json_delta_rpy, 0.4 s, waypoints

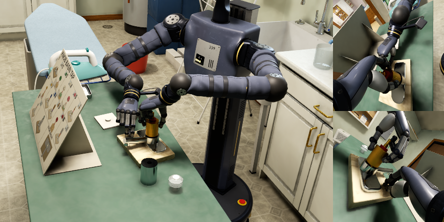R 604 47 36, 41 32 -85, 67 53 52, 0, tips 16 48 122, 25 53 126, 6 51 126, -10 42 58, -22 42 53. L 573 128 103, 0 -1 -100, -25 97 0, 39, tips 28 -20 124, 24 -73 125, 6 -74 125, -10 -43 56, -22 -42 51. Camera 1540 1027 919, -66 -57 -50, -68 73 6

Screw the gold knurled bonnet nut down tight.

{"right": {"position": {"x": 0.9, "y": 0.0, "z": -14.8}, "rotation": {"roll": -0.2, "pitch": 1.2, "yaw": -0.4}, "thumb": {"thumb_x": 0.3, "thumb_y": 1.0, "thumb_z": 0.0}, "index": {"index_x": -1.8, "index_y": -5.4, "index_z": -2.0}, "middle": {"middle_x": -0.2, "middle_y": -6.2, "middle_z": -2.8}, "ring": {"ring_x": 0.7, "ring_y": 0.0, "ring_z": 0.7}, "little": {"little_x": 0.1, "little_y": -0.2, "little_z": 0.4}}, "left": {"position": {"x": 2.5, "y": 1.8, "z": 26.1}, "rotation": {"roll": -0.1, "pitch": 0.0, "yaw": 0.2}, "grip": 0.77, "thumb": {"thumb_x": -11.1, "thumb_y": 17.3, "thumb_z": 0.1}, "index": {"index_x": -1.2, "index_y": -18.4, "index_z": 0.1}, "middle": {"middle_x": 0.0, "middle_y": -16.1, "middle_z": 0.1}, "ring": {"ring_x": 0.0, "ring_y": 1.2, "ring_z": 4.4}, "little": {"little_x": 0.9, "little_y": 3.0, "little_z": 5.3}}}
